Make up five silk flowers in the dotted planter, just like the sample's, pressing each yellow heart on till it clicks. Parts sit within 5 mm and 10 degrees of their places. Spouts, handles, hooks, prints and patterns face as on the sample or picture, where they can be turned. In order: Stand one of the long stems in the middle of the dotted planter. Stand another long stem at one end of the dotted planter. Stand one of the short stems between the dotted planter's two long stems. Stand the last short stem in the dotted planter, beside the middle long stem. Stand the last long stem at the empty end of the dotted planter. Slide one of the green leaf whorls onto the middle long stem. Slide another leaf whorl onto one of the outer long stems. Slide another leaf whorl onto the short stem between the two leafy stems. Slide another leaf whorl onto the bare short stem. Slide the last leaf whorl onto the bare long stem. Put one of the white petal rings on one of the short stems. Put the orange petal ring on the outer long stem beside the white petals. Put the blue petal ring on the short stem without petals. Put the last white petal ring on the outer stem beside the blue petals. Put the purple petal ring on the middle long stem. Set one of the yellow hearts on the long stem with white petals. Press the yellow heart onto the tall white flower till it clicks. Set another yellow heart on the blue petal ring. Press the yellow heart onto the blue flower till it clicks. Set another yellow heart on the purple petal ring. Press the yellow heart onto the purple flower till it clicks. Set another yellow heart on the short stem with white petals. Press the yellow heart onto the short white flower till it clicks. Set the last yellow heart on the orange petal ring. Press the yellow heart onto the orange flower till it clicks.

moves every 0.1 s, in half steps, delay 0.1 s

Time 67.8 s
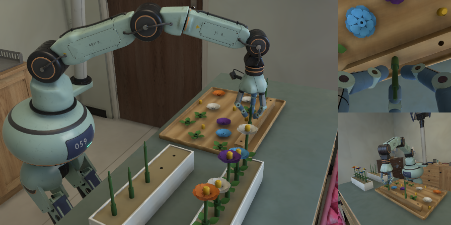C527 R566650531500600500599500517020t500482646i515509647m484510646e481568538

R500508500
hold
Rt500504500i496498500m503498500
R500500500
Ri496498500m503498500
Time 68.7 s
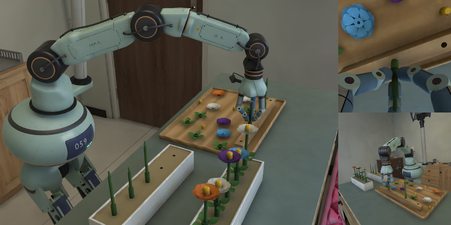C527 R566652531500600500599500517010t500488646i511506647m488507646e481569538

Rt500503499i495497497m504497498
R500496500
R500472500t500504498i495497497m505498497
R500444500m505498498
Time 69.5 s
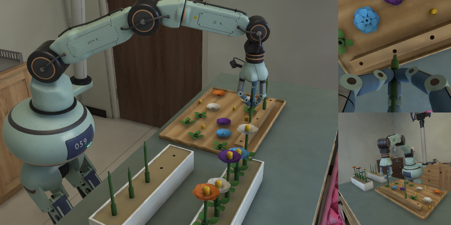C527 R565635531501600500599499517004t500490646i508505646m491505646e479563538

R421472435
R415484431
R415492429
R415494429
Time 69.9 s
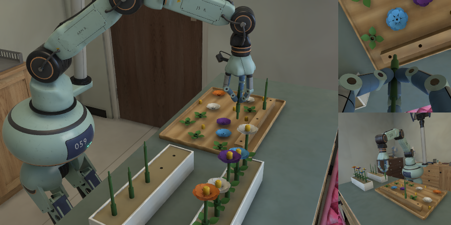C527 R550628518501600500598499517004t500490646i508505646m491505646e466544532

R417496429
R417498431
R417500431
R417502431
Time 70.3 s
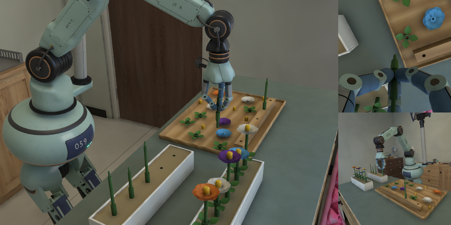C527 R531627502501600500599499517004t500490646i508505646m491505646e454532526

R415504429
R415504431
R417506431
R417508431
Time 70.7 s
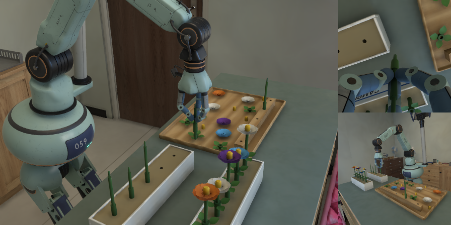C527 R513628487501600501598499517004t500490646i508505646m491505646e443526522

R417510431
R421514435
R437516449i496498499
R456518463
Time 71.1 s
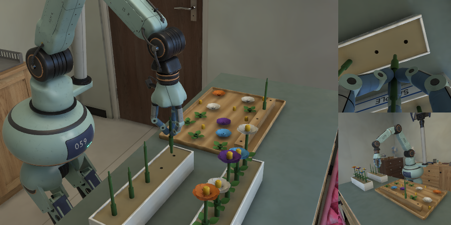C527 R495630472501600501599499517004t500490646i508505646m491505646e436523518

R478512480
hold
hold
hold
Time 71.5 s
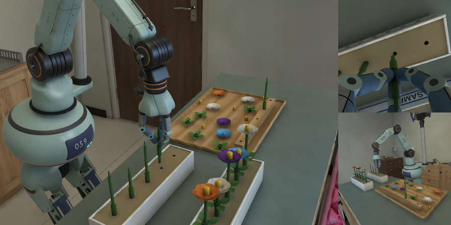C527 R489633467500600501599499517005t500490646i508505647m491505646e434523515

R502508500500500498500
R502516498502500494500
R502518498
R500514500502500498500
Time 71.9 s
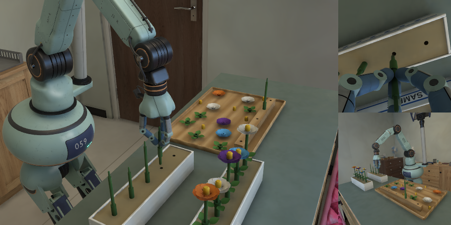C527 R489634467502600501598498517005t500490646i508505647m491505646e435523515

R500508502
hold
hold
hold
R500502500
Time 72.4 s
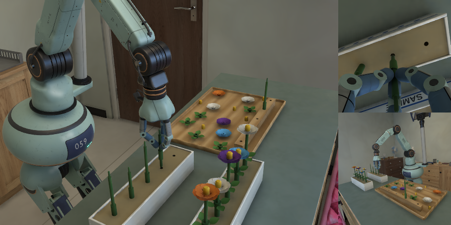C527 R489636467503600502598497517005t500490646i508505647m491505646e435524514

R500506500
R500512500
R500518500
R500526500
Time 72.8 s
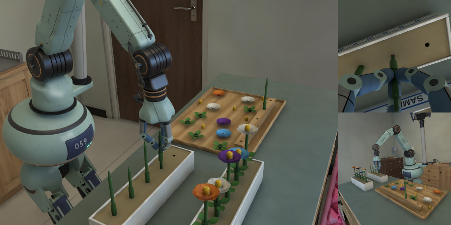C527 R489638467503600502598497517005t500490646i508505647m491505646e436524514

R500530500i496497497
R500524500
R502518500
R500510500
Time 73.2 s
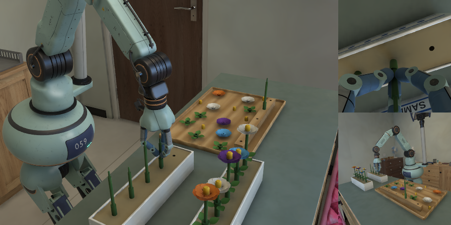C527 R489644467503600502598497517004t500490646i508505647m491505646e438526512

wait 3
R500502500t500501499i498499499m502499499
Rt500499500i499500500m501500500
Rt500498500i502501500m498501500
R500496500t500496500i504502500m496502500
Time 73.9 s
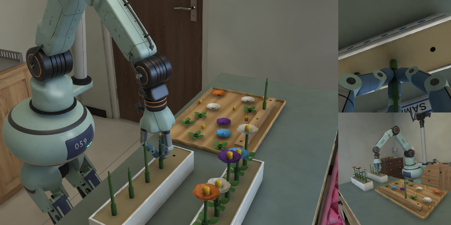C527 R489645467503600502598497517005t500489646i509505647m490505646e438527511

R500474500t500494500i507504500m494503500
R502448500m495503500
R502424502m497502500
R508414510
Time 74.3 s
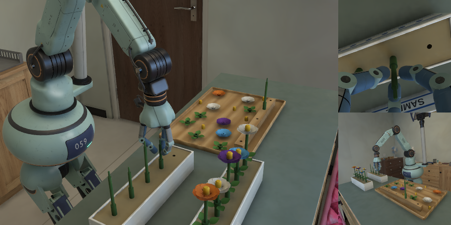C527 R489639467503600502598496517017t500483646i514508647m486508646e436525513

R532430536500500498500
R557458559
R569476571502502496500
R571482575502502494500
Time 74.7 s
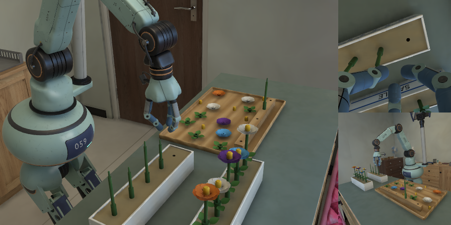C527 R496624474504600501598496517020t500483646i516509647m484509646e433521520

R571484575502502494500
R573486575500502494500
R573490575500500492500
R571492575502500492500
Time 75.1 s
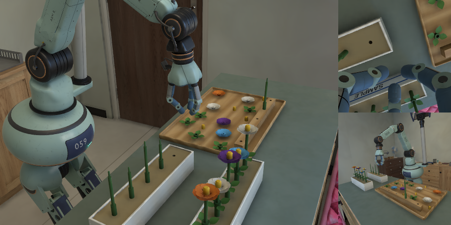C527 R512621490508600501598492515020t500483646i516509647m484509646e437521525

R569492575502502492500
R571492575502502492500
R571492575502500492500
R571494575502500494500
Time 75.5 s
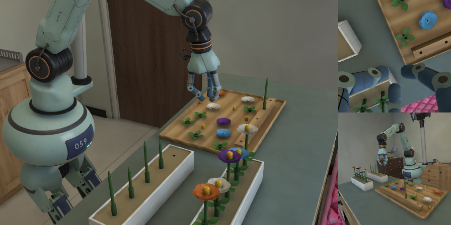C527 R528619507513599502598486514020t500483646i516509647m484509646e443523530

R571496575502502492500
R571496575502502492500
R571498575502500492500
R571500575502500492500
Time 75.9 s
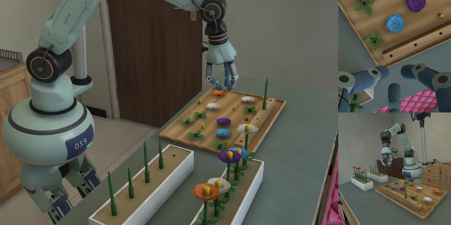C527 R543618524518598502597482513020t500483646i516509647m484509646e451528535

R571500575502502492500
R571500575500502492500
R571502575500502492500
R571504575502500492500
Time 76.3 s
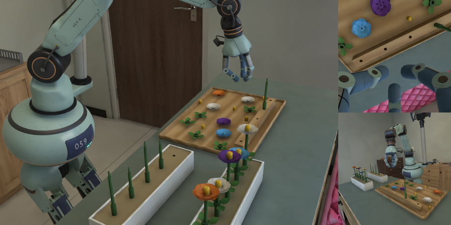C527 R559617541523597503596477512020t500483646i516509647m484509646e460536541

R571508573502500494500
R571510573502502494500
R569516573502502492500
R565522569500500492500
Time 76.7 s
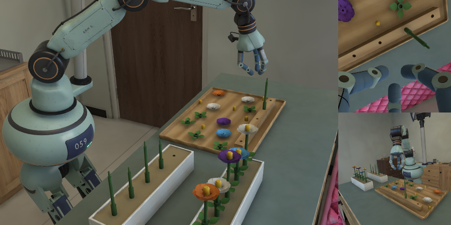C527 R575619557527596503596473511020t500483646i516509647m484509646e472549549

R551528551
R532530532500500496500
R514518514
R504504506
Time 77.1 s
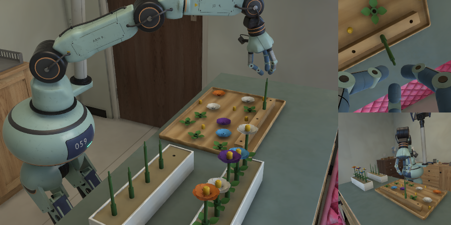C527 R586625569530595503595470511020t500483646i516509647m484509646e481566556

hold
hold
R502510498502500496500
R502524496502500494500
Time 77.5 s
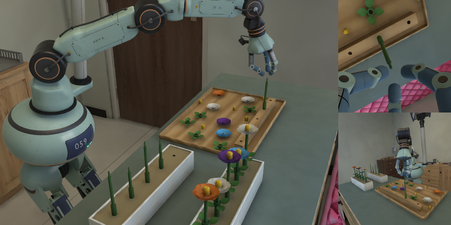C527 R586625570531595503594469511020t500483646i516509647m484509646e481567556

R502544496502500496500
R502562500
R502564500
R500558500
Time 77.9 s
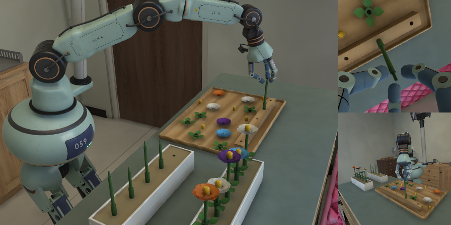C527 R587634569533594504594466510020t500483646i516509647m484509646e480566555

R498552500
R500548500
R500532500
hold
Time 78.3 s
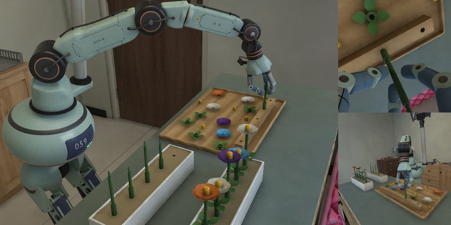C527 R587646569534594504594466511020t500483646i516509647m484509646e482569555

hold
Rt500504501i495498500m504498500
hold
Rt500504500i495497500m504498500
